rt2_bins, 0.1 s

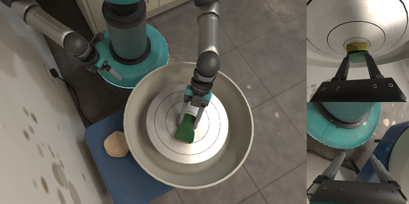R 186 -14 39, -8 34 -94, 26 92 31, 80. L 316 333 115, 64 0 -76, 0 100 0, 41. Camera 525 263 903, -30 -8 -95, -29 96 1

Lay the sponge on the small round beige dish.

0 128 128 128 128 128 128 0 128 128 128 128 128 128 134
